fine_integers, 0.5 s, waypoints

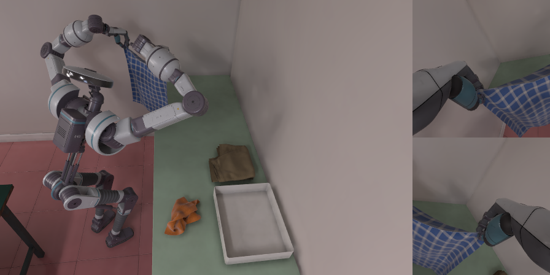R 597 -84 537, 26 0 -97, 97 -1 26, 0, tips 20 53 151, 31 66 154, 6 67 153. L 600 302 518, 25 -1 -97, -97 0 -25, 0, tips 21 -51 151, 29 -67 154, 6 -66 152. Base. Camera -443 -1216 1371, 59 43 -69, 64 -77 6
59711,-8395,53741,20846,20734,2752,0,1960,5304,15148,3067,6621,15354,570,6658,15347,59989,30211,51800,-20826,20937,-2726,0,2094,-5124,15079,2860,-6723,15352,568,-6560,15236,0,0,0

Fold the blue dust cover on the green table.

59652,-8476,53772,20836,20734,2804,0,2445,7151,14427,2942,5364,14839,627,6038,15035,59904,30152,51835,-20784,20915,-2645,0,2400,-6812,14387,2907,-5393,14828,609,-6192,15049,-590,1826,1633
